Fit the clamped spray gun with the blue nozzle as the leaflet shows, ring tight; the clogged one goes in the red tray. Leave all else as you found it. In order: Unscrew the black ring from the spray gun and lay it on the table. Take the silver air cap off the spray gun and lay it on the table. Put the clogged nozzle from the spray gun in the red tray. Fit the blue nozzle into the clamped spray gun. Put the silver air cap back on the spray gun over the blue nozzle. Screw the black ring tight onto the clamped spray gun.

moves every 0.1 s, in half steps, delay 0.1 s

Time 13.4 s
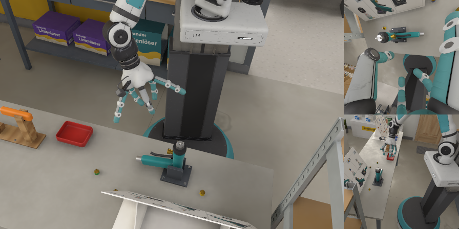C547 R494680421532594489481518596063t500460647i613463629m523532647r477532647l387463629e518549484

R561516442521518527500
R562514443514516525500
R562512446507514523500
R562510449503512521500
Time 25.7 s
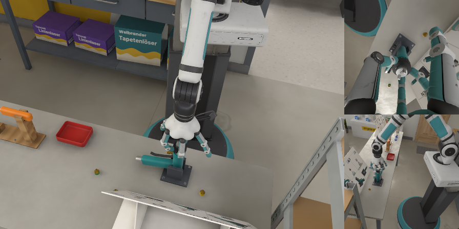C547 R517702401499600500458500409038t500473645i592470644m516522646r484522646l411471645e532560463

R500496503500396500500t500524486i497501501
R500496503500396500500
R500496503500394500500
R500496503502394499500
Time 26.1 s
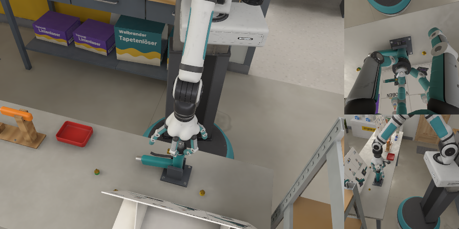C547 R517702400500600500536500407038t500473645i590471645m516522646r484522646l411471645e532560463

R500496503502396499500
R500496503500396500500
R500496503500394500500
R500496503500394500500
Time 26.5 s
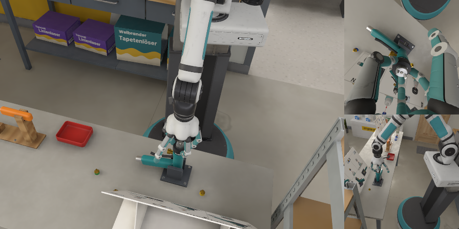C547 R518702400500600500592500460038t500473645i589471645m515522646r484521646l411471645e532560463

R500496503500396500500
R500496503500396500500
R500496503500396500500
R498496501498396501500
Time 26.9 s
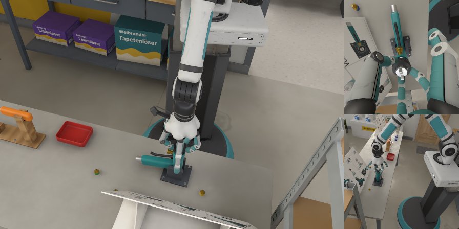C547 R518702401500600500596500527038t500473645i589471645m515522646r484521646l411471645e532560463

R498496501498396501500t500522488m489482490r513482489
R500496503500410500500t500510496m495491496r506492496
R498496501500430500500t500499500m499500500r500499500
R498496501500458500500m500501500r500501500
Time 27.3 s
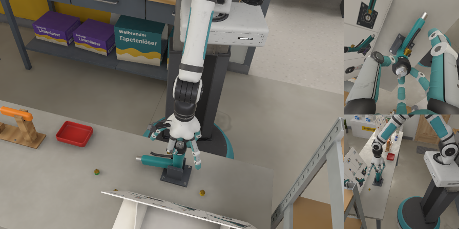C547 R518702401500600500550500586040t500472646i589471645m516523646r483522646l411471645e532560463

R498498501500484500500r500501500
Rt500500499m501500499r500501499
Rt500499499m501500499r500501499
Rt500496500m503502500r498503500
Rm503503500r498503500
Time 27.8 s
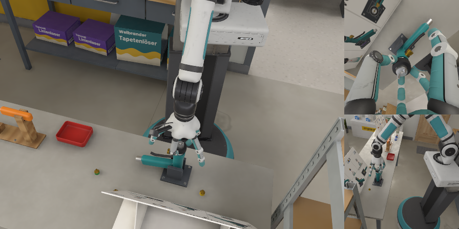C547 R517702400500600500544500590043t500470645i589471645m517525646r482524646l411471645e532560463

R500498503500508500500t500498500i502500499l498499499
R500498503500530500500t500499500i511496494m502502500r499502500l488496493
R500498503500556500500t500498501i516495491r499502501l484495490
R500498503500582500500i515495490l485495490
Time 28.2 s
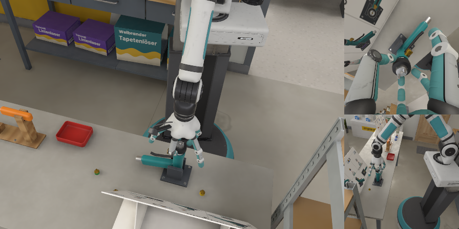C547 R517702401500600500553500585050t500467645i592470643m519528646r480526646l408470644e532560463

R498498501500598500500t500498501i512496491m501501501l489496492
R498498501500604500500i508497493r500501500l492497494
R500498503498604501500i506498495l494498495
R500498503498604501500l496499496
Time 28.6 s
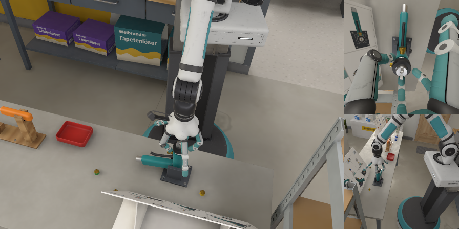C547 R517702400500600500595500532054t500465646i610464631m521529647r479528647l392465633e532560463

R500498503500604500500
R498498501500604500500
R498498501500604500500
R498498501499604498500
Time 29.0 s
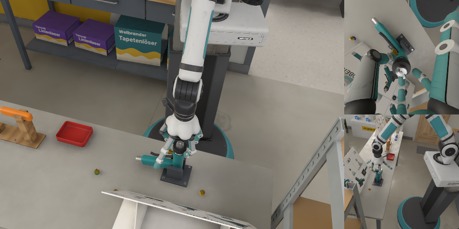C547 R517702401500600500584501446055t500465646i612463629m521529647r480528647l388464629e532560463

R500500503499606498500
R500498503500606500500
R498498501500604500500
R500498500500604500500
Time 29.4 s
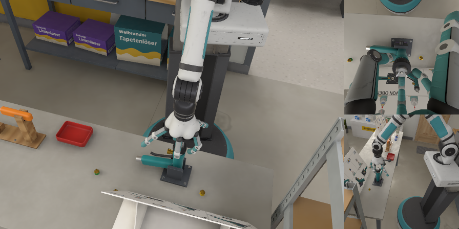C547 R517702401500600500530500405055t500465646i613463629m521529647r480528647l388464629e532560463

R500498503500604500500
R500498503500604500500
R498498501500604500500
R498498501500604500500
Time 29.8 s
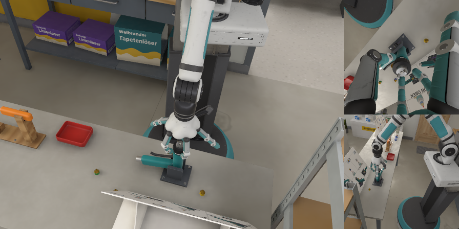C547 R518702401500600500445500416055t500465646i613463629m521529647r480528647l388464629e532560463

R500500503500604500500
R500500503500604500500
R500498503498604501500
R498498501498606501500
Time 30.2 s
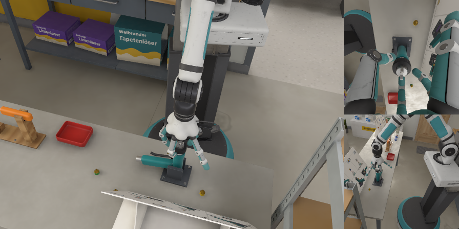C547 R517702401500600501402500480055t500465646i613463629m521529647r480528647l388464629e532560463

R498498501499606498500
R498498501499604498500
R500498503500604500500
R500498503500604500500
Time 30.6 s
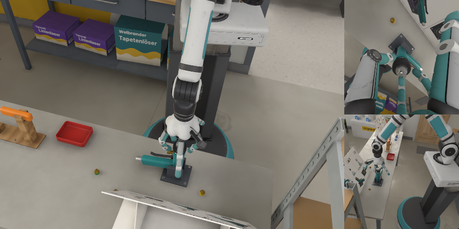C547 R517702400500600500412500548055t500465646i613463629m521529647r480528647l388464629e532560463

R500498503500604500500
R500498503500602500500t500501500m499498500r501498500l499500500
R498498501500584500500t500505500m497495500r503496500
R498498501500560500500m497495500r503496500
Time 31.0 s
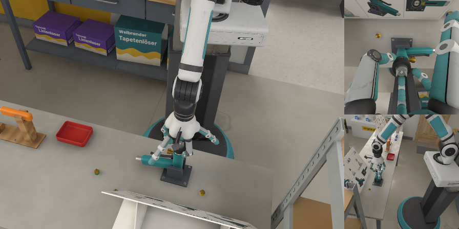C547 R518702401500600500479500598053t500466646i613463629m520528647r480528647l386463628e532560463

R500498503500532500500t500505500m496495500r503496500
Rt500505500m497496500r503496500
Rt500503499m498497499r502497499
R498498501500500500500t500513494i498501502m492490494r507490495l503501502
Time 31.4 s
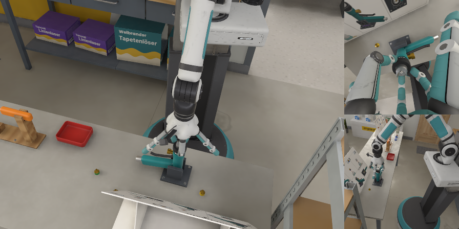C547 R518702401500600500500500600042t500471647i613463629m517523647r483523647l387463629e532560463

Rt500522488i495502505m487483489r512484490l506502505
R498498501498496501500i493503506l506502505
R500498503498476501500t500521488i493502506m488483490r512484490l506502505
R500496503500452500500t500522488i494502505r512483490l506502505
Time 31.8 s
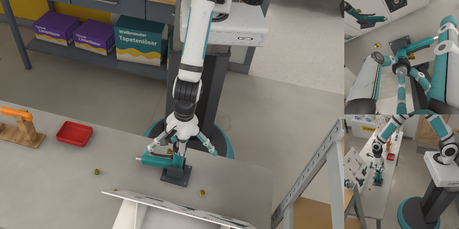C547 R517702401500600500497500600038t500473646i607465634m515522646r484522646l393465634e532560463

R498496501500426500500i494502505m488482490l506502505
R498496501500406500500t500523488l506502504
R500496503500398500500r513483490l507502504
R500496503500396500500t500522488m489482489l506502504
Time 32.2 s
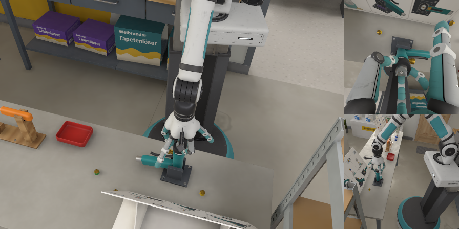C547 R517702401500600500434500575038t500473646i601467639m515522646r484522646l401468640e532560463

R500496503500394500500r512484490l507502504
R500496503500394500500
R500496503500396500500
R500496503500396500500t500521489m489483490r511484491l503501501
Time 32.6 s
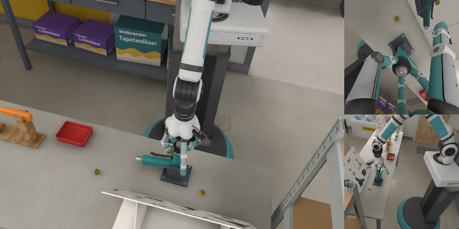C547 R517702401499600500400499505038t500473646i600468640m516522646r485522646l408470644e532560463

R500496503500394500500
R500496503502394499500l503501501
R500496503502396499500
R500498503500396500500
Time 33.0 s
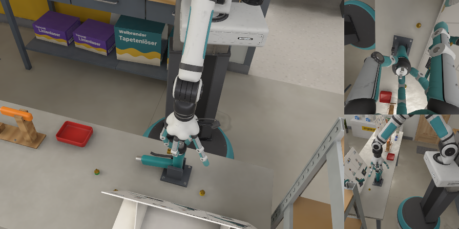C547 R517702400500600500420500440038t500473646i600468640m516522646r484522646l411471645e532560463

R500496503500396500500
R500496503500396500500
R500498503500394500500
R500496503500394500500
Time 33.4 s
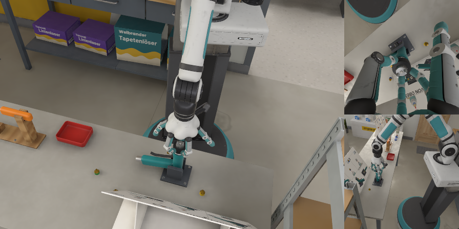C547 R517702400500600500486500401038t500473646i600468640m516522646r484522646l411471645e532560463

R500496503500396500500
R500496503500396500500
R500496503500396500500
R500496503500394500500
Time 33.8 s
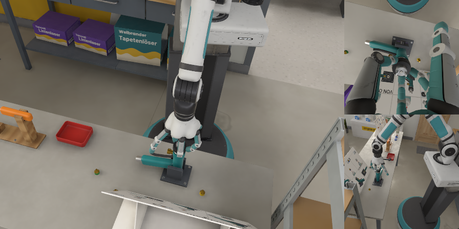C547 R518701400500600500568500427038t500473646i600468640m515522646r484522646l411471645e532559464

R498496501500394500500
R498496501500396500500
R498496501500396500500
R500496503500396500500
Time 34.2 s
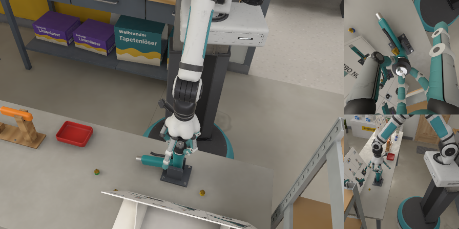C547 R518701401500600500600500498038t500473646i600468640m515522646r484522646l411471645e532560463

R500496503500394500500t500520490m491482491
R498496501500394500500
R498496501500396500500t500518491m491484492r511486492
R500496503498410501500t500509497m496493497r505493497
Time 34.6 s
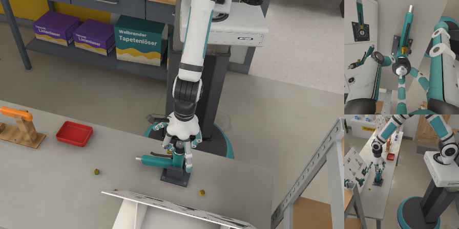C547 R518701401500600501572500570038t500473646i600468640m516522646r484522646l411471645e532560463

R500496503498432501500t500499500m499500500r499500500
R498498501500460500500m500501500
R498498501500484500500t500500499r499501500
Rt500500499m501500499
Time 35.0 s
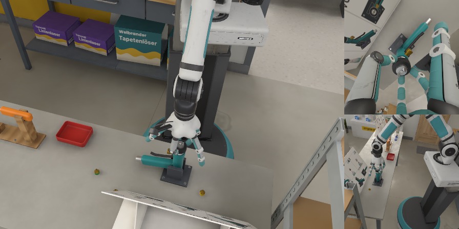C547 R517701401499600500545500590042t500471646i600468640m516524647r482523647l411471645e532559464

Rt500499499m501501499r500501499
Rt500495500i502499498m504504499r497505499l496499498
Rt500494501i507498495m505505500r497505500l486495492
Rt500496501i510497492m504503501l484495491
R500498503500506500500i509497493l485495490
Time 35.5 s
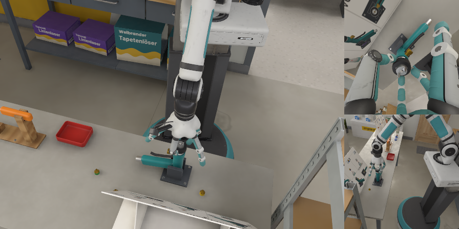C547 R517701401499600500545500590053t500465646i604466637m520528646r480527646l403468641e532559464

R500498503500524500500i506498494l489496491
R498498501499548498500l492497493
R498498501499572498500i504499497
R498498501500588500500i504499496
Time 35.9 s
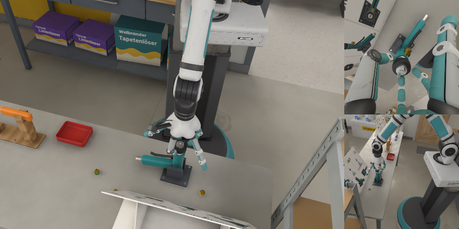C547 R517701400500600500566500575054t500465646i609465633m521529647r479528646l389464631e532559464

R500500503500592500500
R500500503500594500500
R500498503500594500500
R498498501500594500500
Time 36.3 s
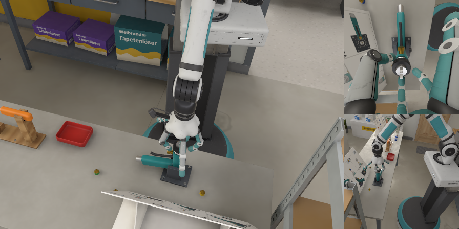C547 R517701401500600500599500514055t500465646i613464629m521529647r479528646l388463630e532559464

R498498501500594500500
R498498501500592500500
R500498503500592500500
R500498503500586500500t500502500m497497499r501498500
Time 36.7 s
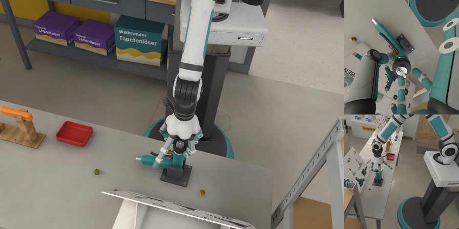C547 R517701400500600500585500447055t500465646i613464629m521529647r479528646l388463630e532559464

R500498503500568500500t500505500m496496499r503497500
R498498501499546498500m496496500r503497500
R498498501499522498500t500505500m497496500r503497500
Rt500505500m497496500r502496500
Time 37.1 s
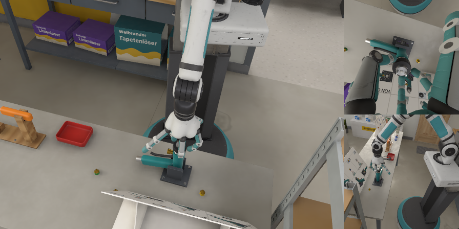C547 R517701401500600500553500415046t500469646i613464629m518525647r482526646l388463630e532559464

Rr502496500
Rt500503499m498497499r501498499
R500500503500492500500t500514493i497501503m492489494r507491495l504501503
R500500503500474500500t500522487i494501505m487482489r512484490l506502505
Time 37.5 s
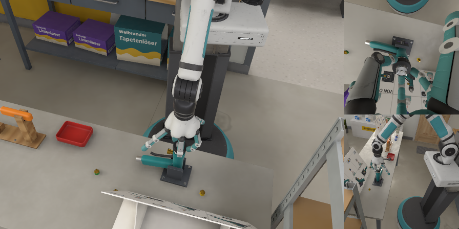C547 R517701401500600500553500415041t500472647i613464629m517524647r483523646l388463630e532559464

R500498503500452500500t500520489m489483490r511485491l506502505
R498498501500428500500t500521489i494502505m489482490r512485491l506502505
R498498501500412500500t500522488i494502505m488481489r513484490l506502505
R500496503500408500500i494502505l506502504
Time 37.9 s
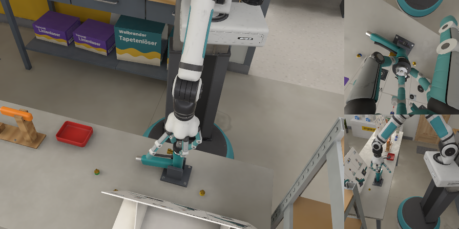C547 R517701401500600500583500445039t500474646i606465635m516523646r484523646l395466636e532560464

R500496503500406500500i494502504l506502504
R500498503500406500500i494502504l506502504
R500498503500406500500i494502504m489481489l506502504
R500498503500406500500i493502504l507502504
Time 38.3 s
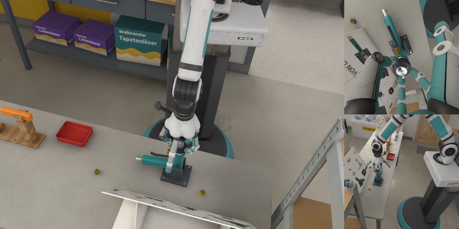C547 R517701401500600500599500512039t500474645i599468640m515523646r484523646l402468641e532559464

R500498503500406500500
R500498503500406500500i495502502l504502502
R500498503500414500500i496502502l503502501
R500498503500432500500
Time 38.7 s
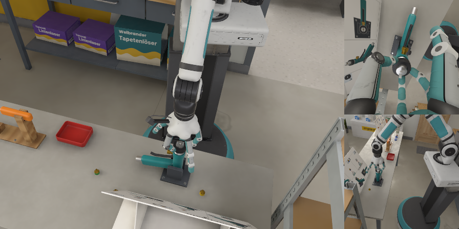C547 R517701400500600500568500574038t500474646i592470644m516523646r485523646l409470644e532559464

R500496503499454498500
R500494503499478498500
R500492503
R500492503
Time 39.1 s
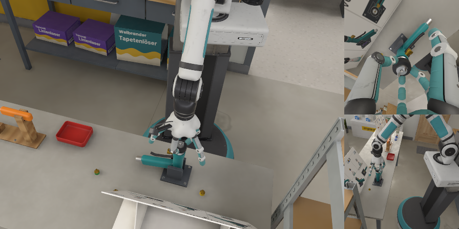C547 R517701400500600500544500590038t500474646i590471645m517522646r485523645l410471645e532559464

R498492501
hold
Ri499500500m487482489r510483491l501500501
hold
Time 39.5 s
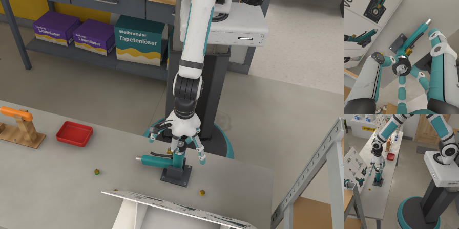C547 R517699401500600500544500590038t500474646i590471645m517522646r485523645l410471645e532558465

hold
R500476503
R500456503
R504448502500502500500
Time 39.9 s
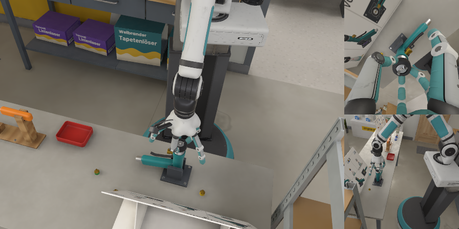C547 R517696401500600500544500590038t500474646i589471645m516523646r484522646l411471645e533556467

R512456505500506500500
R530474511500510500500
R551496516500514500500
R571522521500522500500
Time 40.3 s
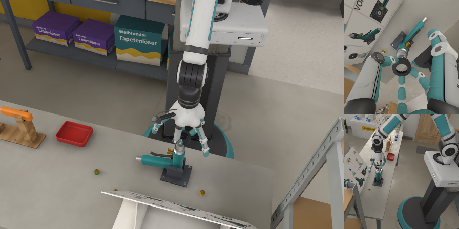C547 R522689402500600500549500587038t500474646i589471645m516523646r484522646l411471646e536552471

R582542521500528500500
R582560521500534500500
R575570522502536499500
R567578522502538499500
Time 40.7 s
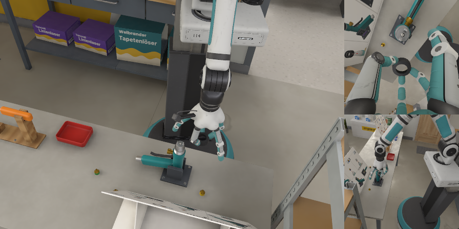C547 R538698406499600500565501576038t500474645i589471645m516523646r484522646l411471646e542554468

R558584518499538498500
R548592516499536498500
R537596513499534498500
R525596510499530498500
